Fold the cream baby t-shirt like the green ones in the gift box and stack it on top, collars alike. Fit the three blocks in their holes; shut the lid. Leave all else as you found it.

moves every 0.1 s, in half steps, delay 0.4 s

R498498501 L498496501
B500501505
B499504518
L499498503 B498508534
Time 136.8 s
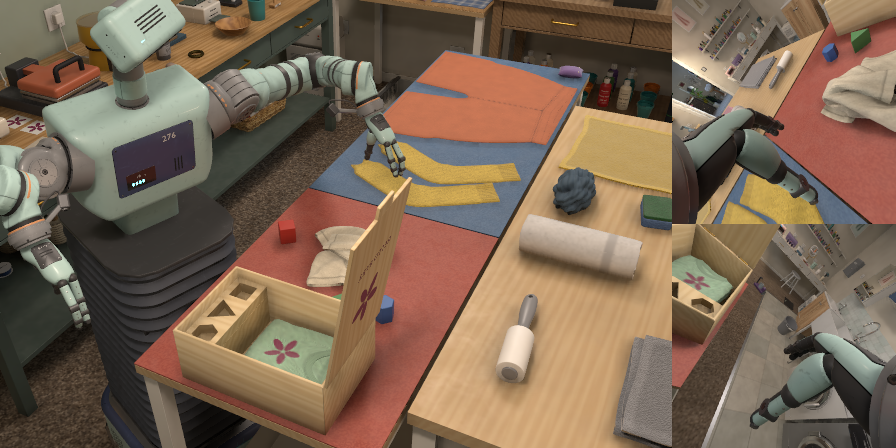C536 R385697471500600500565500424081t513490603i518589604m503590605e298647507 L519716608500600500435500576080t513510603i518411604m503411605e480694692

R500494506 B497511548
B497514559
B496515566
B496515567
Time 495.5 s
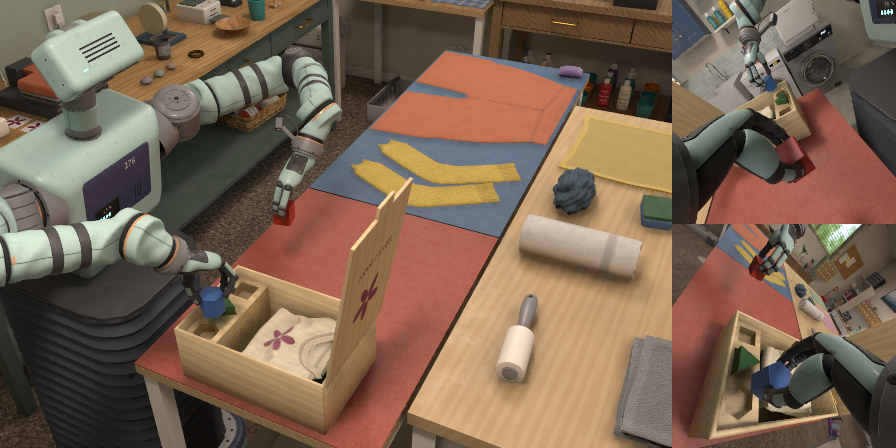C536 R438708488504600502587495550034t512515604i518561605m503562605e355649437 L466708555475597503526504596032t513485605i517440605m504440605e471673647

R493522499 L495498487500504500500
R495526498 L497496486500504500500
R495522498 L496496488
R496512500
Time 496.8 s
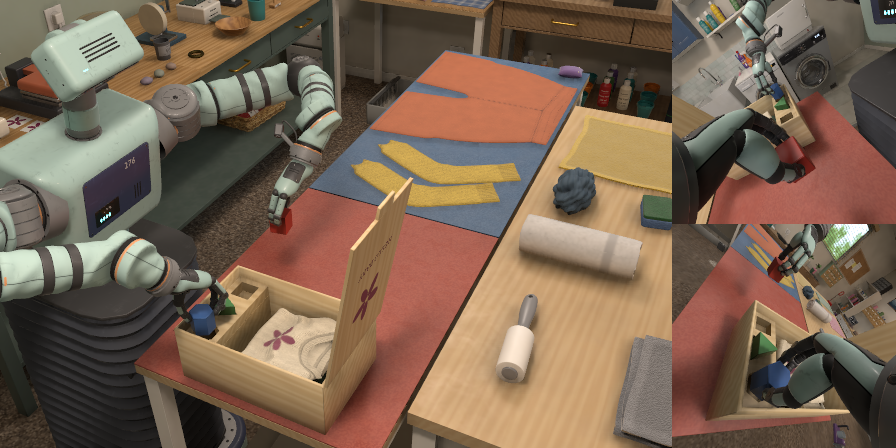C536 R434716486503600503585496553034t513515604i518561605m503562605e353653435 L465708548476597504531504595032t513485605i517440605m504440605e475675640

hold
hold
hold
hold
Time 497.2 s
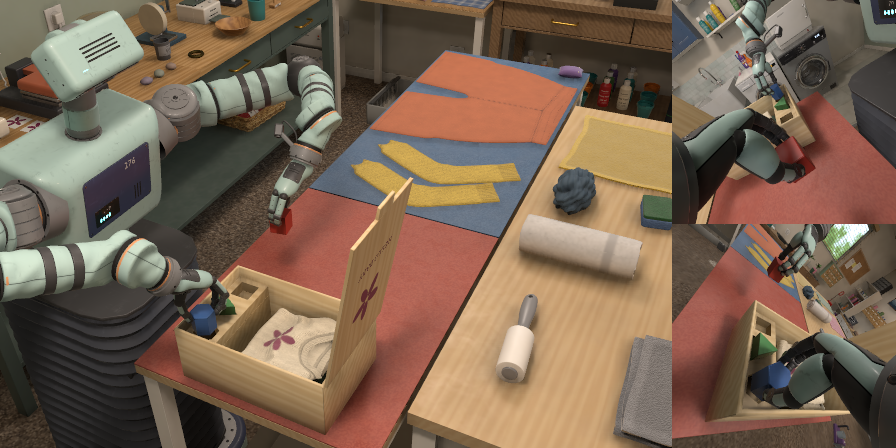C536 R435716487503600503585496553034t512515604i518561605m503562605e354653435 L465708548476597504531504595032t513485605i517440605m504440605e475675640

hold
R498500501
R498502501
R498506501
R496508502
R496508502
R498508501
R498508501
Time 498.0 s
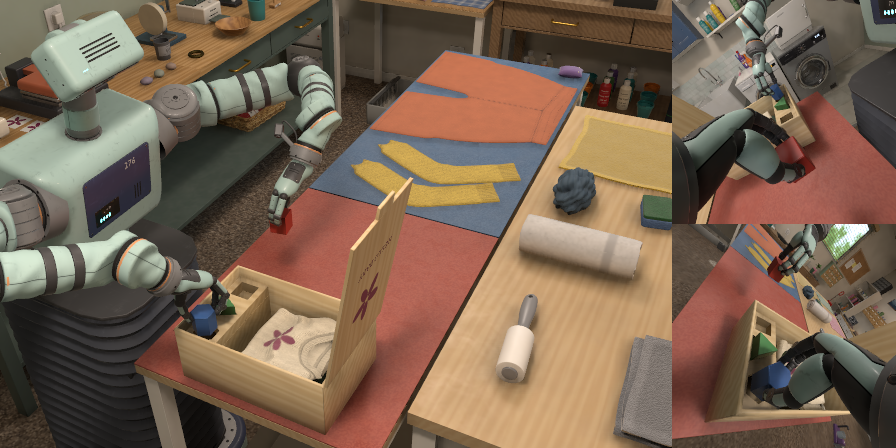C536 R435717487504600503585496553034t512515604i518561605m503562605e354653435 L465708548476597504531504595032t513485605i517440605m504440605e475675640

R498508501
R499508503
R499506503e510498502
R498504501e508496503
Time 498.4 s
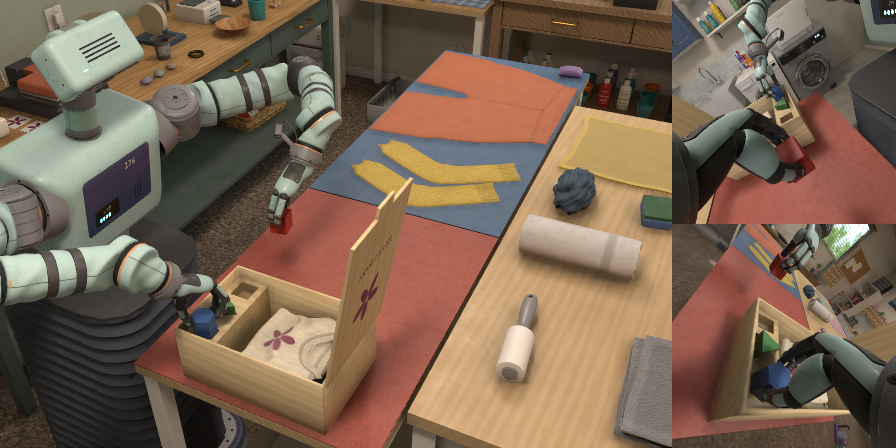C536 R435719487503600503585496553034t512515604i518561605m503562605e355654435 L465708548476597504531504595032t513485605i517440605m504440605e475675640

R498504501
hold
hold
hold
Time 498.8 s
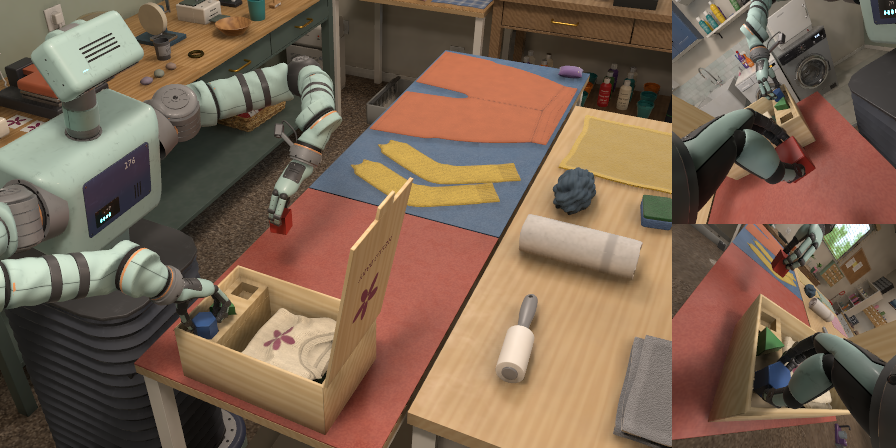C536 R435721487503600503585496553034t512515604i518561605m503562605e356654435 L465708548476597504531504595032t513485605i517440605m504440605e475675640

Rt500501500i500505500m500504500
Rt500501500i499505500
Rt500501500i499505500
Rt500499500i499505500m500504500
Rt500499500i500505500m500504500
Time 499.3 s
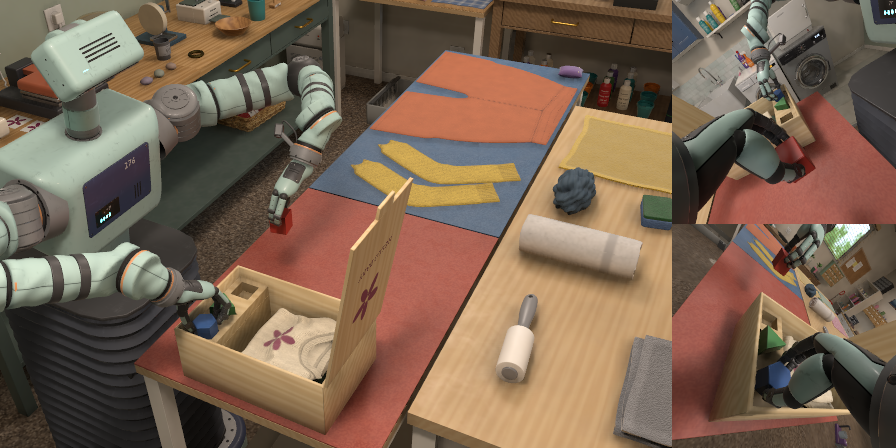C536 R435722487503600503585496553035t512515604i518562605m503562605e356654435 L465708548476597504531504595032t513485605i517440605m504440605e475675640

Ri501505500m500504500
Rm500504500
R496498502t500501500
Ri500501500
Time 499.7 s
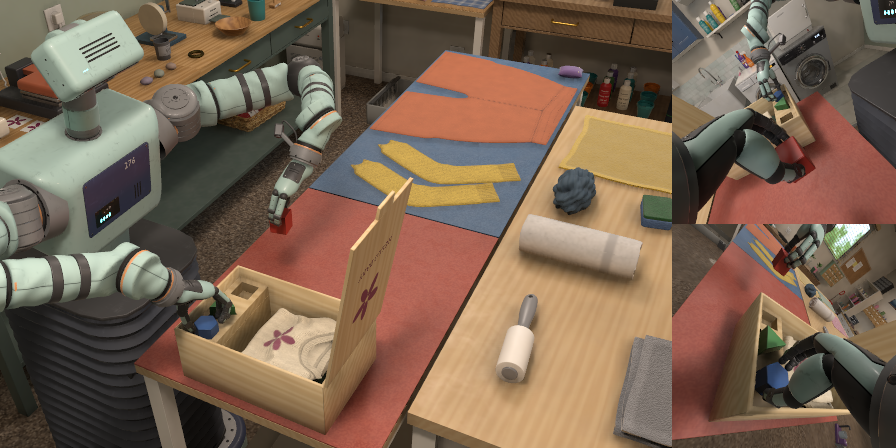C536 R435722487504600503585496553041t512514605i517569605m503568605e356654435 L465708548476597504531504595032t513485605i517440605m504440605e475675640

hold
hold
R498488501
R499478503
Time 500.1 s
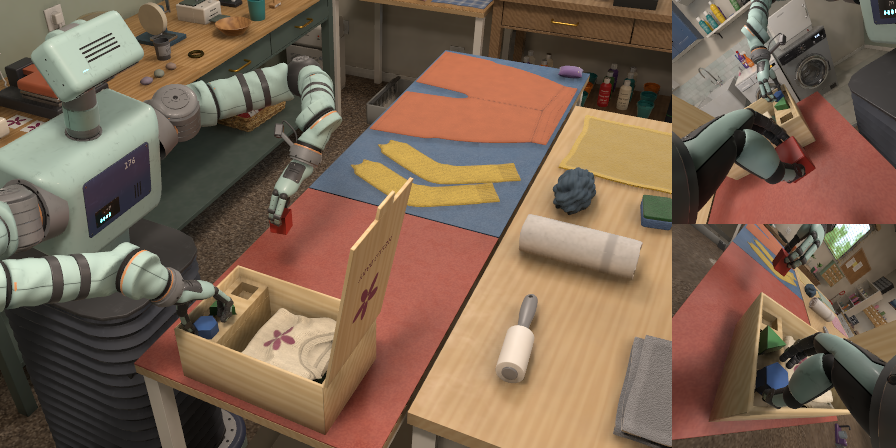C536 R435722487504600503585496553044t512515605i518572605m503571605e356654435 L465708548476597504531504595032t513485605i517440605m504440605e475675640

R501470502
R501468502
R499470503m501501500
R499476503
R499484503
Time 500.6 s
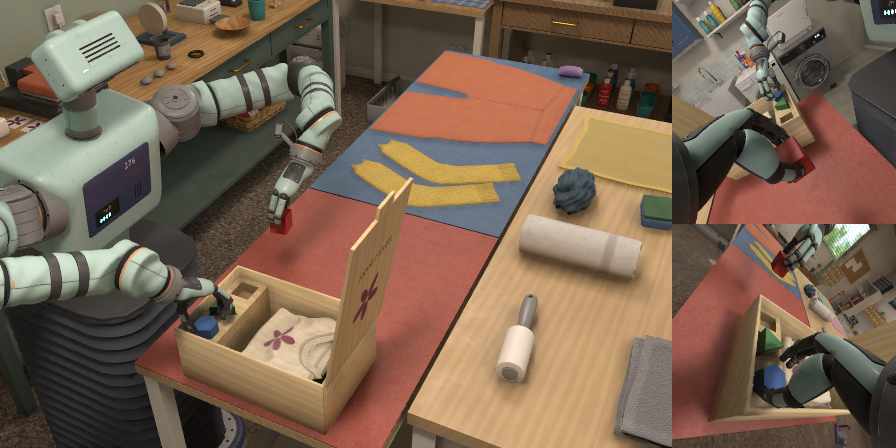C536 R435719487504600503585496553044t512515605i517572605m503571605e355653435 L465708548476597504531504595032t513485605i517440605m504440605e475675640

hold
hold
hold
R495492496499498498500t500490500i500502500m500502500 L493496490500502500500
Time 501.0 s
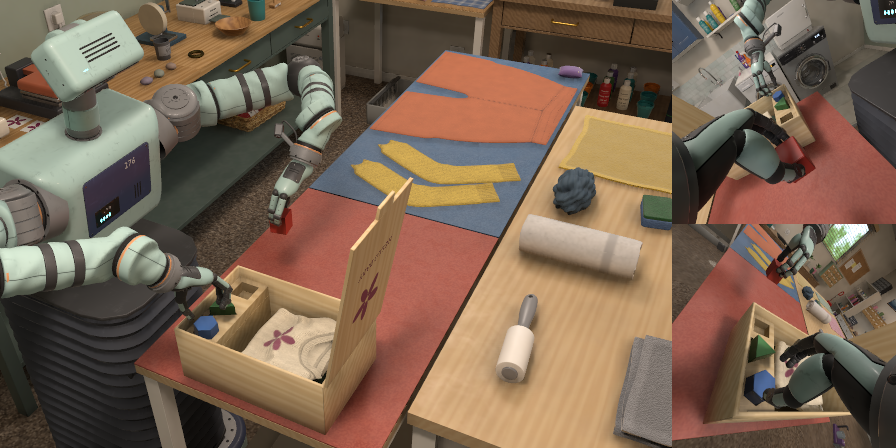C536 R435714487503600503585496553044t512515605i517572605m503572605e354651436 L465708548476597504531504595032t513485605i517440605m504440605e475675640

R494488489t500488500i500504500m500504500 L487494480500504500500
R493486486 L483494473500504500500
R493484483502498499500m500502500 L482494466500504500500
R492482480 L481494463499504498500
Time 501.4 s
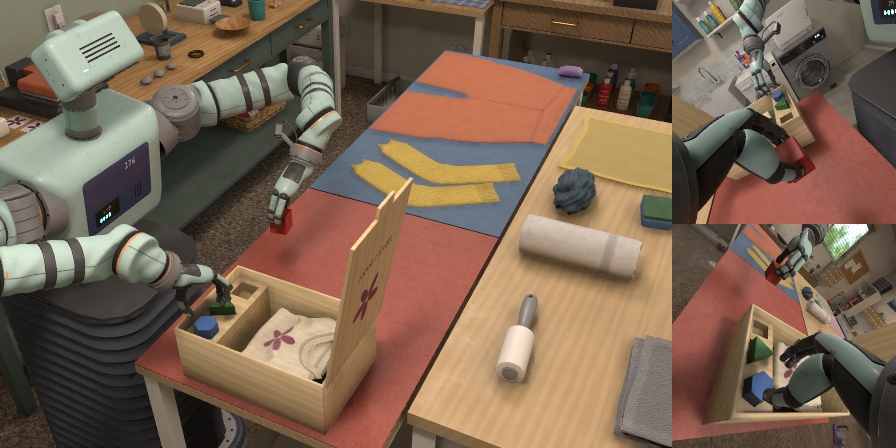C536 R435713487504600502585495553046t512514605i517572605m503572605e353651436 L464708548476597504532504595032t513485605i517440605m504440605e475675639

R492482475 L480496461497504499500
R491482471501498497500 L479496459498506501500
R491482469 L478496457500506500500
R490484464501496497500 L477496456500506500500
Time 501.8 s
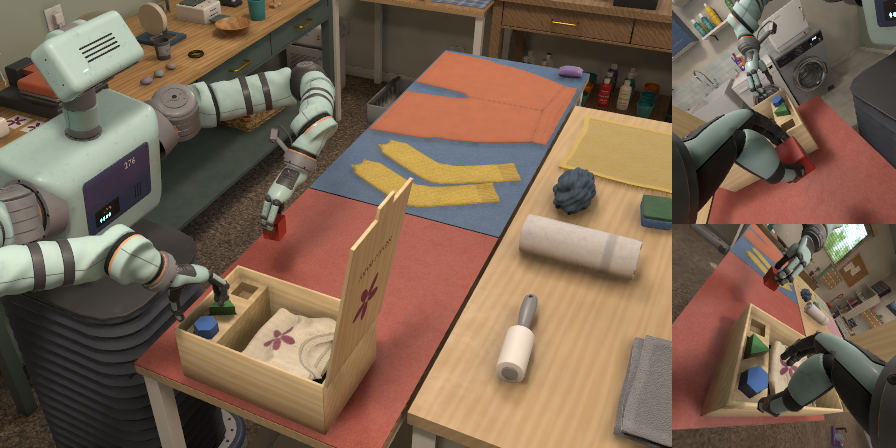C536 R434710483504600503584495554060t512503605i517576605m503576605e349652435 L461707540476597505535504594032t513485605i517440605m504440605e478676631

R490486460 L477496456500506500500
R490488455501496497500 L477498456499504498500
R490488451503494496500 L477500456497504499500
R492488450503494496500 L478500457498506501500
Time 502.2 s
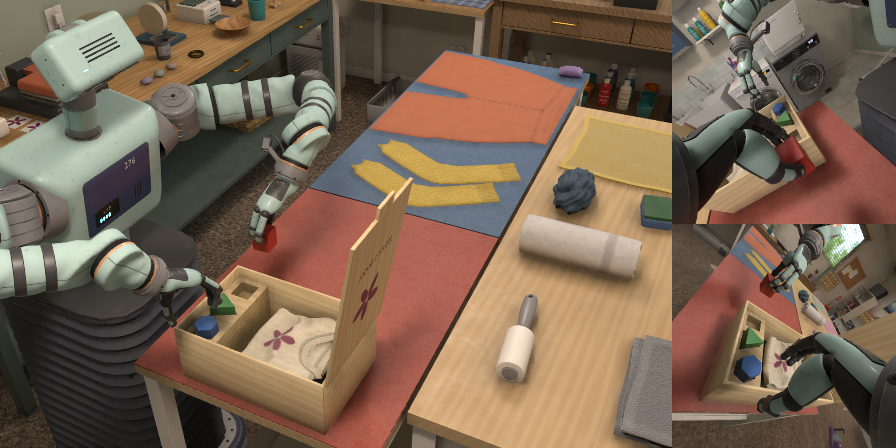C536 R432707475506600504583493556060t512503605i517576605m503576605e343653435 L457707531476597506539504592032t513485605i517440605m504440605e481677620

R495490446503494496500 L479502459500504500500e499498451
R496492445503494496500 L482504466499504498500
R497494450503494496500 L487504475497504499500
R497496454503494496500 L490508485
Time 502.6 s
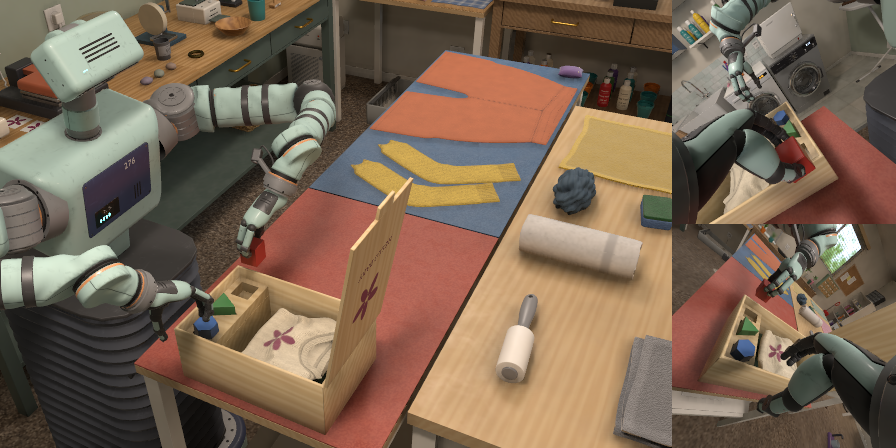C536 R431705465508599506580490559060t512503605i517576605m503576605e338655436 L452708520476597507543504590032t513485605i517440605m504440605e481677609

R498496458501494497500 L494510492500502500500
R501496463501494497500 L496516497
R504496469501494497500 L497522499
R504498473501496497500 L496522500
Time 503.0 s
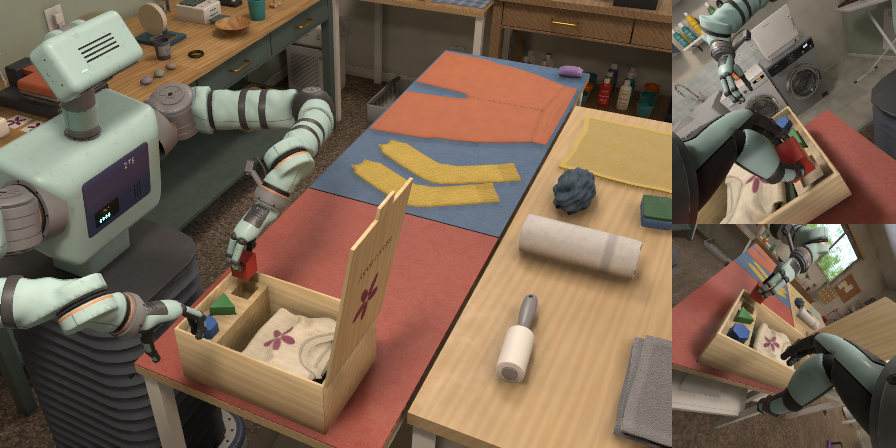C536 R430704453511599509577485562060t512503605i517576605m503576605e337657435 L449709514477597507545504589032t513485605i517440605m504440605e481678602

R502496478501496497500e512514494 L496518502
R499496489e508516494 L499508503
L499500503
R499496503
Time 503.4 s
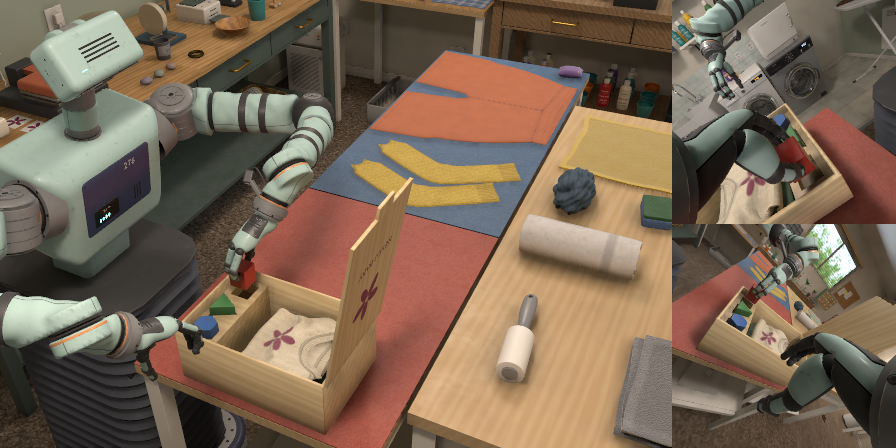C536 R431704445513599511574483565060t512503605i517576605m503576605e338658435 L448714513477597508546504589032t513485605i517440605m504440605e481681601

hold
hold
hold
L500498504
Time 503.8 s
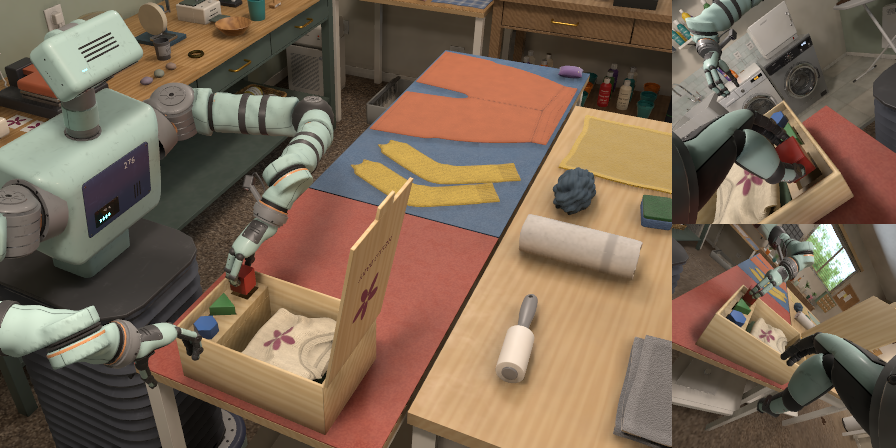C536 R431704443513598512573482566060t512503605i517576605m503576605e339659434 L448716513477597508546504589032t513485605i517440605m504440605e481682601

R498496505 L501498506
hold
hold
hold
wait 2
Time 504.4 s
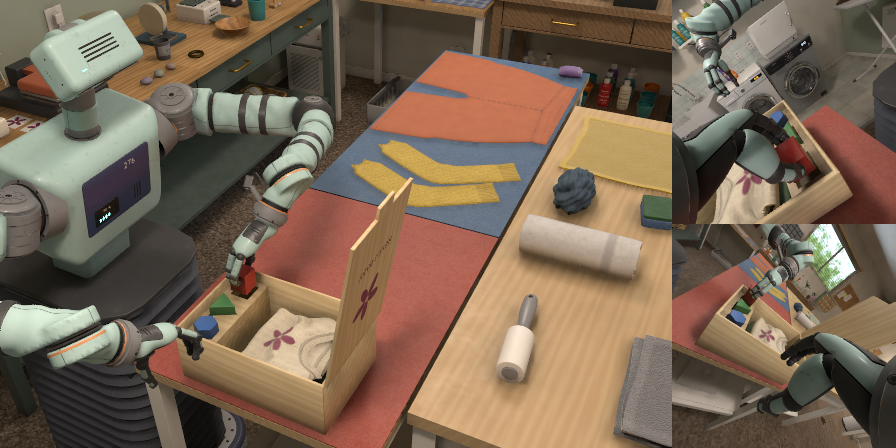C536 R431704443513598512573483566060t512503605i517576605m503576605e339659434 L449716513477597508546504589032t513485605i517440605m504440605e481682602

hold
L499498503
L499502503
L500504504
L498504505
L498506505
L499506503
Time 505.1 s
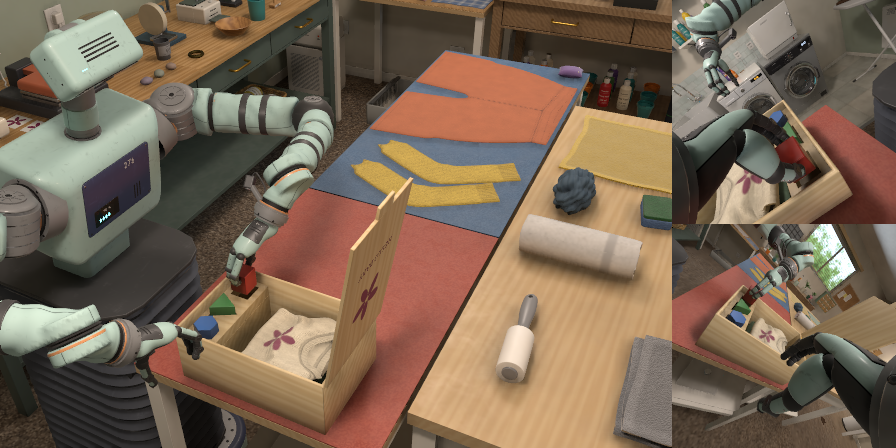C536 R431704443513598512573483566060t512503605i517576605m503576605e339659434 L449716513477597508546504589032t513485605i517440605m504440605e481682601

L499506503
L499508503
L499506503
L499504503
